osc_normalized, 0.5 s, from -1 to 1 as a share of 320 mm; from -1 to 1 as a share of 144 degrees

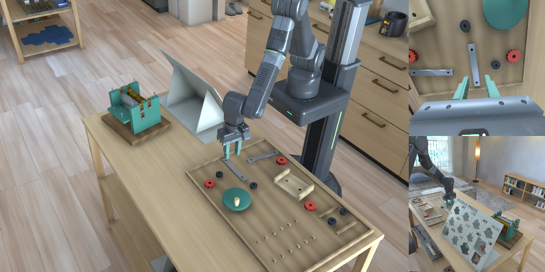R 555 166 89, 1 0 -100, 100 -4 1, 36. Base. Camera 1235 1060 1073, -41 -66 -63, -85 53 0

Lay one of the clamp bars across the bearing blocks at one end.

[-0.016, 0.025, -0.035, -0.002, 0.000, 0.014, 0.34, 0.000, 0.000, 0.000]
